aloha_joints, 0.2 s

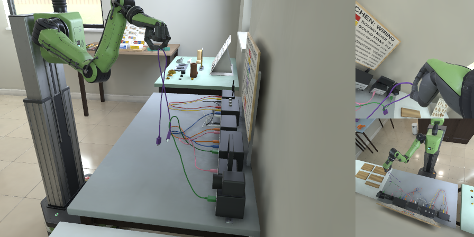R joints 62 22 96 -102 -1, 649 -360 485, 26 -28 -92, 91 -24 33, 0, tips 18 39 107, 19 51 108, 7 45 63, -10 43 55. Torso joints 763. Base. Camera 914 -1302 663, -19 89 -41, 98 21 0
[1.080, 0.377, 1.672, -1.788, -0.019, 0.00, 0.018, 0.039, 0.107, 0.019, 0.051, 0.108, 0.007, 0.045, 0.063, -0.010, 0.043, 0.055, 0.763, 0.000, 0.000, 0.000]

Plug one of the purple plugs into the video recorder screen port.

[1.079, 0.378, 1.676, -1.789, -0.019, 0.00, 0.021, 0.059, 0.093, 0.024, 0.033, 0.094, 0.007, 0.045, 0.063, -0.010, 0.043, 0.055, 0.763, 0.000, 0.000, 0.000]
